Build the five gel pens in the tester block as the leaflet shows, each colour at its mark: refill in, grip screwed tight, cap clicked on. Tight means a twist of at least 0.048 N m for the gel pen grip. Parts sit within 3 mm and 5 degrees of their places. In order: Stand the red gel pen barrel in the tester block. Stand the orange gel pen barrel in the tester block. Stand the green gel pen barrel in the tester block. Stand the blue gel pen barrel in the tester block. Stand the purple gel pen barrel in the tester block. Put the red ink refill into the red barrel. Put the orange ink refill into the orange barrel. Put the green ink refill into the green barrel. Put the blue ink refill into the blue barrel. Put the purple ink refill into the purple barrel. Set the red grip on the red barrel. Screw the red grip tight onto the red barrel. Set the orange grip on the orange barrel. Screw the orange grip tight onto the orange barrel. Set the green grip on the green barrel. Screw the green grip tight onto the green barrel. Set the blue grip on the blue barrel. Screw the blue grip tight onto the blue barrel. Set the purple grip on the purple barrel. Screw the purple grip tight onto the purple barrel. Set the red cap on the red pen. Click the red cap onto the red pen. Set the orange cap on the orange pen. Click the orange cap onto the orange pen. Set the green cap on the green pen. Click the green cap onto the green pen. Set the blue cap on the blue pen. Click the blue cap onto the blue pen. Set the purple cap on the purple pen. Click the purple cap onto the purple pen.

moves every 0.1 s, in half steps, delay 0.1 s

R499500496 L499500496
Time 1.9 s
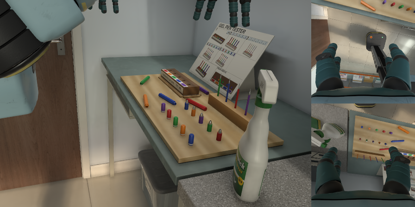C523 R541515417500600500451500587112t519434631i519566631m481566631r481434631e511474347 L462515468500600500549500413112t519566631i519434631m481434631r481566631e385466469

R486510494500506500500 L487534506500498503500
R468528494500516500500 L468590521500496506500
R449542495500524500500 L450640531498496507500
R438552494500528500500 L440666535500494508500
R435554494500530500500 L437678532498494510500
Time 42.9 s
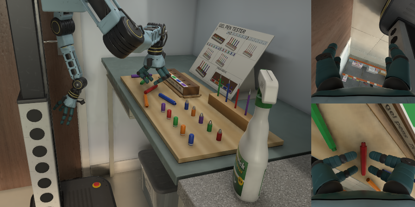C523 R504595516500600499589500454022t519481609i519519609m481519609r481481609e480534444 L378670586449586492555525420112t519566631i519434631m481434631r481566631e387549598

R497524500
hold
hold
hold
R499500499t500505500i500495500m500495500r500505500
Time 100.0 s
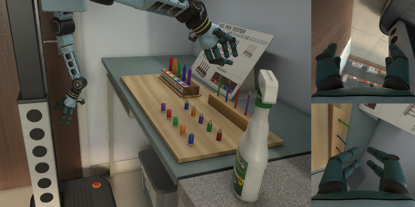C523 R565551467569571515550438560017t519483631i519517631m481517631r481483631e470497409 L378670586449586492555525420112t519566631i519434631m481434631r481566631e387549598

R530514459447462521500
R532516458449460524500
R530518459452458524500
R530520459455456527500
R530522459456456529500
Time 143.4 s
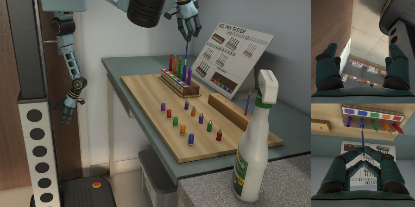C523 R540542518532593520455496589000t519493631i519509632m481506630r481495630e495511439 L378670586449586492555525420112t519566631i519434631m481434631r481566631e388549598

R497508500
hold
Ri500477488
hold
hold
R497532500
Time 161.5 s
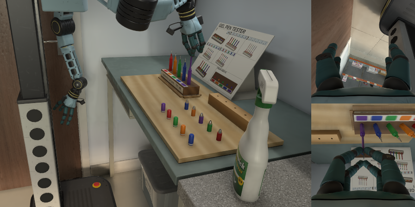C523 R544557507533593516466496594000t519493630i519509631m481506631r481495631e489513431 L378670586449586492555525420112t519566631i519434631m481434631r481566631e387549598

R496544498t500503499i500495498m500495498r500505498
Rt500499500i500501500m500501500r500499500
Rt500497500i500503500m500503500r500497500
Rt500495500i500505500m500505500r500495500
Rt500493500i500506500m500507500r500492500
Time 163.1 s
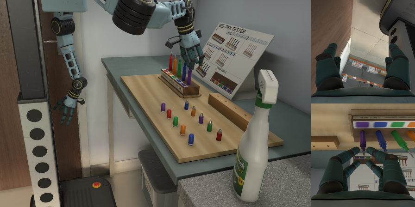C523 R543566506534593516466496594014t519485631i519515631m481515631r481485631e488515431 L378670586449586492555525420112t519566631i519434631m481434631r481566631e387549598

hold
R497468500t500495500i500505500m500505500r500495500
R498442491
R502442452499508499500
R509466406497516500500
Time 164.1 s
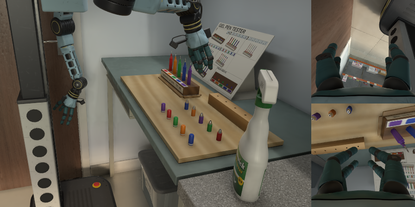C523 R547562476537593508483498599024t519480631i519520631m481520631r481480631e479502416 L378670586449586492555525420112t519566631i519434631m481434631r481566631e387549598

R519542315497532497500
R519546315496532496500
R518550317497530494500
R519554318497530494500
R517558328497530494500
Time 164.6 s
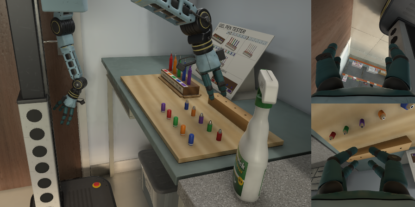C523 R552572438539592499505499600024t519480631i519520631m481520631r481480631e469489408 L378670586449586492555525420112t519566631i519434631m481434631r481566631e387549598

R514560363497526494500
R509558406496518496500
R503542449497510497500
hold
hold
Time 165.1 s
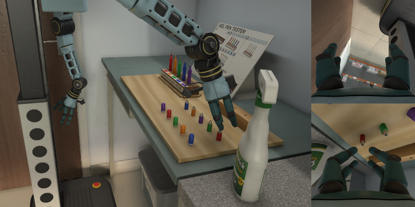C523 R555583415541591493518499598024t519480631i519520631m481520631r481480631e469491408 L378670586449586492555525420112t519566631i519434631m481434631r481566631e387549598

hold
hold
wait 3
R498498504
hold
hold
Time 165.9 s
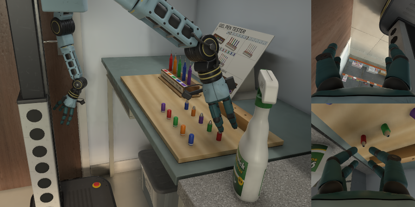C523 R555584415542591492519500598024t519480631i519520631m481520631r481480631e469492408 L378670586449586492555525420112t519566631i519434631m481434631r481566631e387549598

hold
R497514503
R498530504
R498540504
R498540504
R497528503
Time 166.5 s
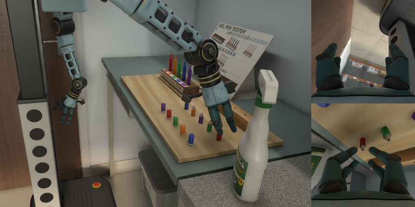C523 R555588415541591492519500598024t519480631i519520631m481520631r481480631e470495409 L378670586449586492555525420112t519566631i519434631m481434631r481566631e387549598

hold
hold
Rt500505500i500495500m500495500r500506500
hold
R499498501i500495500m500495500r500506500
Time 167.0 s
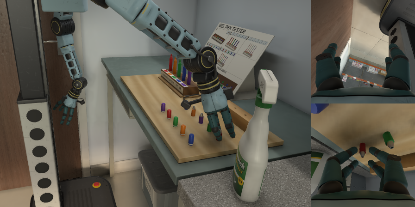C523 R555591415542591492519500598022t519481631i519520631m481519631r481481631e471497410 L378670586449586492555525420112t519566631i519434631m481434631r481566631e387549598

Rt500505500i500495500m500495500r500506500
Rt500505500i500495500m500495500r500506500
Rt500505500i500495500m500495500r500506500
Rt500499500i500499500m500495500r500506500
Rm500495500r500506500
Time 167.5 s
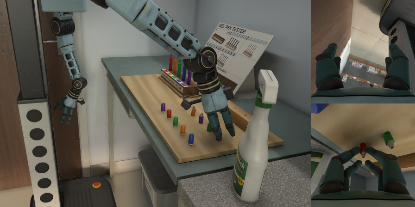C523 R555591415542591492519500598011t519487632i519514632m481511631r481490631e471497410 L378670586449586492555525420112t519566631i519434631m481434631r481566631e387549598

Ri500500499m500495500
Rt500504498i500495498m500497498r500503498
Rt500508497i500490496m500493496r500507495
Rt500510496i500485494m500489493r500512493
Ri500485494m500488494r500512494
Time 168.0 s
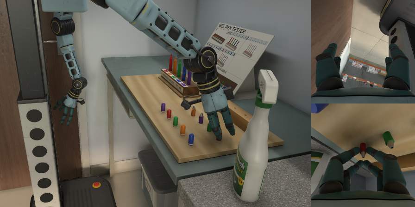C523 R555592415542591492519500598010t519487631i519513631m481507631r481495631e471497410 L378670586449586492555525420112t519566631i519434631m481434631r481566631e387549598

Ri500485494
Rm500489495
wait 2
R499486501
R495472507499498501500
R490448533497480506500
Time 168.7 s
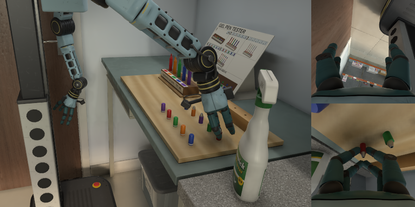C523 R555591415542591492519500598009t519488630i519513631m481507630r481495630e471497410 L378670586449586492555525420112t519566631i519434631m481434631r481566631e387549598

R484430569495458512500
R476420608493436517500
R469420639493422519500
R464428660496414520500
R462434669498410518500
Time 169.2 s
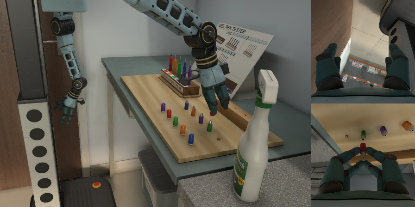C523 R551577433534594501484504599009t519488630i519512631m481507630r481495630e469490408 L378670586449586492555525420112t519566631i519434631m481434631r481566631e387549598

R460440674501408516500
R461440675504408513500
R461444675507408510500e540546529
R460448676508406506500
R461450678511408503500
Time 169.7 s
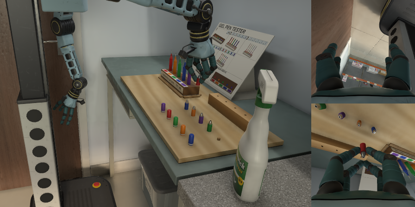C523 R543566468518596519429500570008t519488630i519512631m481507630r481495630e473495411 L378670586449586492555525420112t519566631i519434631m481434631r481566631e387549598

R461452678514408501500
R460454676517410498500
R458458678519410494500
R458460678522416491500
R458464678522426491500
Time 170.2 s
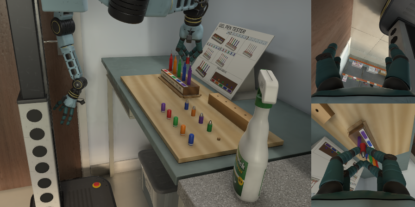C523 R535557504501594535401496513008t519488630i519512631m481507630r481495630e485507424 L378670586449586492555525420112t519566631i519434631m481434631r481566631e387549598

R457466676516450494500
R456470678510472496500
R456478678e551518631
R459490672
R466510638
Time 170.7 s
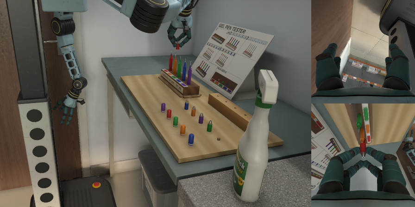C523 R527551540493591542401499484008t519488630i519512631m481507630r481495630e497515447 L378670586449586492555525420112t519566631i519434631m481434631r481566631e387549598

R475526598
R483526553
hold
hold
R499502499
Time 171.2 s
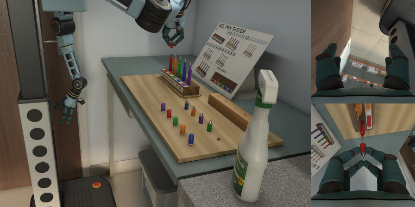C523 R523555557493591542401500484008t519488630i519512631m481507630r481495630e500517463 L378670586449586492555525420112t519566631i519434631m481434631r481566631e387549598

hold
hold
hold
hold
R499500496
R500500494
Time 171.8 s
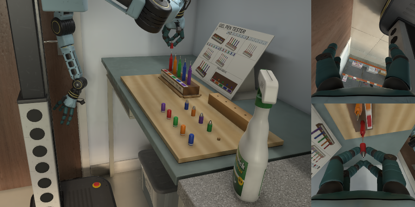C523 R523555557493590542401500484008t519488630i519512631m481507630r481495630e500518463 L378670586449586492555525420112t519566631i519434631m481434631r481566631e387549598

hold
hold
hold
hold
R497510497499500501500
R499522496498500504500
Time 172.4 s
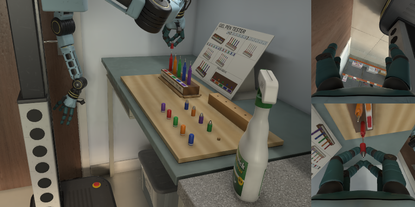C523 R523555556493590542401500484008t519488630i519512631m481507630r481495630e500518463 L378670586449586492555525420112t519566631i519434631m481434631r481566631e387549598

R500538497
R499546499
R499544499
R496536498
R496522498
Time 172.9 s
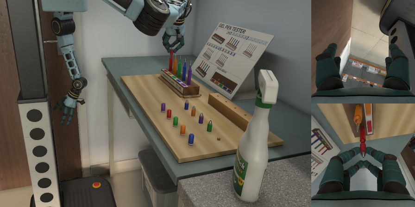C523 R523563556491591541401498484008t519488630i519512631m481507630r481495630e499520463 L378670586449586492555525420112t519566631i519434631m481434631r481566631e387549598

hold
R499504499
Rt499508498i500484493
hold
hold
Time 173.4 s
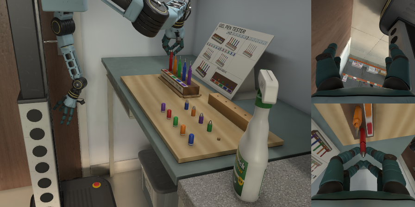C523 R523565556491591541401498484008t519487631i519512631m481507630r481495630e498521463 L377670586449586492555525420112t519566631i519434631m481434631r481566631e387549598

hold
hold
hold
R500500500500528497500
R501500499502558496500
R504500496499598496500
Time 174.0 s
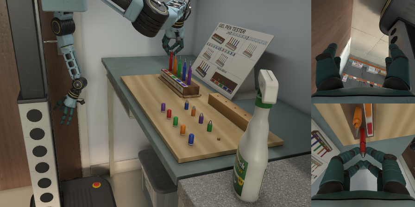C523 R523565556493591541401498488008t518487631i519512631m481507630r481495630e498521463 L378670586449586492555525420112t519566631i519434631m481434631r481566631e387549598

R506500495500626497500
R509500495501646499500
R510500493501656499500
R508500490501660499500i499486494
R506500489500660497500
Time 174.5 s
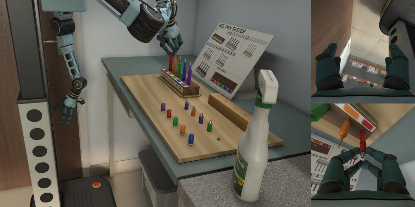C523 R526565555527591531424500565008t518487631i519512631m481507630r481495630e495526464 L377670586449586492555525420112t519566631i519434631m481434631r481566631e387549598

R502500487502660496500
R498500486500660497500
R495500486499662496500
R489500488499660499500e489476610
R485500489499660499500t501509496i499486494e528428588
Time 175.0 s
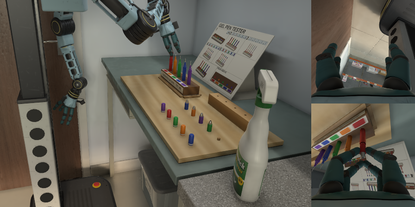C523 R527565552540591490525500597008t518487631i519512631m481507630r481495630e489531484 L378670586449586492555525420112t519566631i519434631m481434631r481566631e387549598

R486500488497660497500i499486494e547398570
R489498488496660498500i498486494e539398564
R489498491499660499500i498486494e524414556
R488498495500660500500i498486494e508438547
R487498498501660499500i498486494e501462534
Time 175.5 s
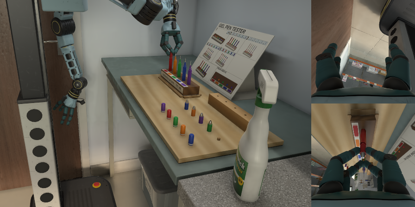C523 R524565550508590458598500520008t519487631i519512631m481507630r481495630e494515500 L378670586449586492555525420112t519566631i519434631m481434631r481566631e387549598

R487498501500660500500i498486494e498482515
R487500504500654500500i498486494
R490500504500630500500i498486494
R493500504500596500500t500507498i498489496m500492496r500508496
R496500498500538500500t500502499i499496499m500497499r500503499
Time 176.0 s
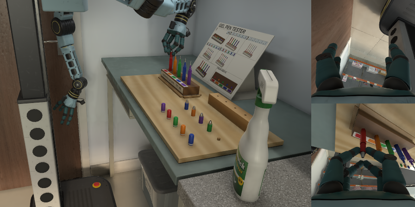C523 R521565551468591473564500423008t519487631i519512631m481507630r481495630e495511503 L378670586449586492555525420112t519566631i519434631m481434631r481566631e387549598

R499500496500480500500t500499500i500501500m500501500r500499500
R502500493500424500500t500497500i500503500m500503500r500497500
R505500493500388500500t500495500i500505500m500505500r500495500
R509498495500366500500t500494500i500506500m500508500r500490500
R510498496500358500500t500498500i500503500m500508501r500490501
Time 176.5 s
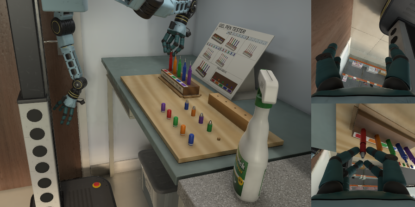C523 R521565550472591469573500432015t519484631i519515631m481510630r481492630e494511504 L377670586449586492555525420112t519566631i519434631m481434631r481566631e387549598

R509496498499356499500e512500478
R507498496499356499500r500496500e523502460
R506500497497356500500
R506500497499356501500
R504500502499356501500
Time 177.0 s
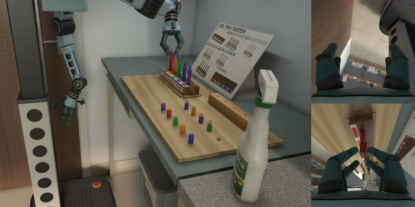C523 R525565550516591461593499536020t519482631i519518631m481517631r481483631e498511496 L378670586449586492555525420112t519566631i519434631m481434631r481566631e387549598

R503500503499358501500
R501500504499358501500e533478414
R501500504499358501500
R500500506499356501500
R497498506499356501500
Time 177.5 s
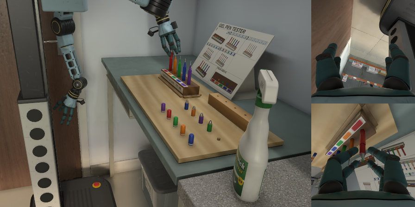C523 R526565552541590488529500596020t519482631i519518631m481518631r481482631e504509482 L377670586449586492555525420112t519566631i519434631m481434631r481566631e387549598

R495498507500356500500
R494498505500356500500e507470413
R494498505501356501500e504468424
R495496507501356501500e503466441
R494496508503356500500
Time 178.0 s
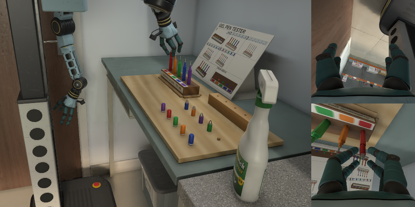C523 R525566555531591527433501575020t519482631i519518631m481518631r481482631e506503464 L377670586449586492555525420112t519566631i519434631m481434631r481566631e387549598

R492496510504362502500
R494494508504382502500
R494494505504410502500t500505500i500495500m500495500r500504500
R496496501503446500500
R497498500503476500500t500505500i500495500m500495500r500504500
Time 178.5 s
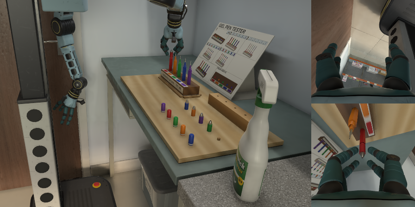C523 R523565556497591541400500495018t519483631i519517631m481517631r481483631e507500461 L378670586449586492555525420112t519566631i519434631m481434631r481566631e387549598

Rt500505500i500494500m500494500r500504500
Rt500500499i500499500m500495500r500504501
Rt500499499m500494499r500504500
Rm500494500r500505500
Rr500506500
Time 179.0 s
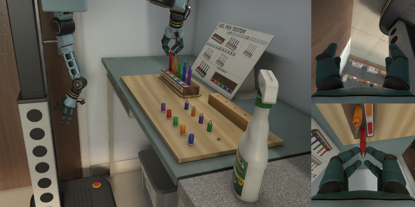C523 R523565556493590542401500484013t519486631i519515632m481509631r481489631e507501461 L377670586449586492555525420112t519566631i519434631m481434631r481566631e387549598

hold
R499498499500516500500i500496499m500498499r500502499
R501498499500542500500t500504499i500491497m500493497r500506497
R504500496499576499500t500507498i500487495m500488494r500511494
R509500495499612499500t500509497i500487494m500487493r500512493
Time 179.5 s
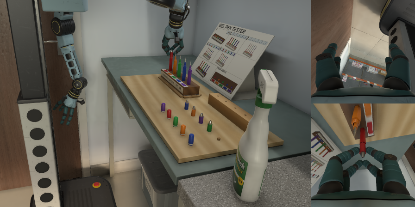C523 R523565556496591542400499492011t519485631i519513631m481505631r481492631e507500460 L378670586449586492555525420112t519566631i519434631m481434631r481566631e387549598

R509498495500636500500r500513494
R510498493501650499500i500488495r500512494e502512538
R509498492503658497500m500488494e501518561
R508498490503660497500
R505498488500660497500
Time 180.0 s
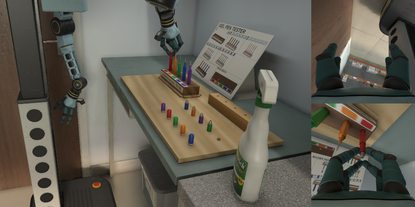C523 R526566555530591528432500573009t519486631i519511631m481504631r481493631e507502464 L378670586449586492555525420112t519566631i519434631m481434631r481566631e387549598

R501498486500660497500
R497498484499660499500
R492498485499660499500e472526603
R489498485499660499500e468520602
R485498487499660499500e464516594
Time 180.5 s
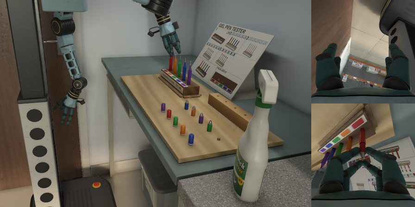C523 R528565552539591485536500593009t519486631i519511631m481504631r481493631e504508483 L378670586449586492555525420112t519566631i519434631m481434631r481566631e387549598

R482498489499658499500e463512585
R482500492499658499500e464506576
R481500493500658500500e470502562
R482500498500656500500e476496548
R482500500500656500500e486496529
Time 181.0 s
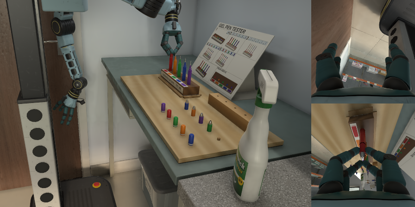C523 R524565549503591458600500508009t519486631i519511631m481504631r481493631e497510500 L378670586449586492555525420112t519566631i519434631m481434631r481566631e387549598

R484500503500656500500
R487500504499642501500
R490500504499616501500
Rt500504498i500494498m500494497r500506497
R497500497499508499500t500501500i500501500m500499500r500499500
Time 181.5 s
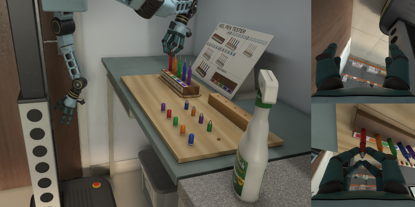C523 R521565551465591476558500419009t519487631i519511631m481504631r481493631e495512502 L378670586449586492555525420112t519566631i519434631m481434631r481566631e387549598

R502498496500450500500t500498500i500502500m500502500r500498500
R506498495500404500500t500496500i500504500m500504500r500496500
R507498496500376500500t500494500i500505500m500512500r500492500
R509498495500362500500r500492500e501492504
R510498496500356500500t500499500i500502500m500509500e511498485
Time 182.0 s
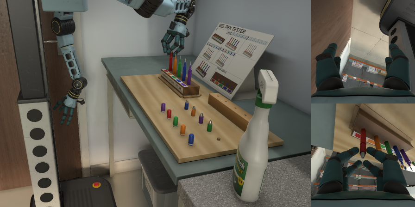C523 R522566550474591466580500439017t519482631i519516631m481509631r481488631e494510504 L377670586449586492555525420112t519566631i519434631m481434631r481566631e387549598

R510498496500356500500t500501500
R507500496500356500500
R506500497500356500500
R504500502499356501500
R503500503499356501500e534484424
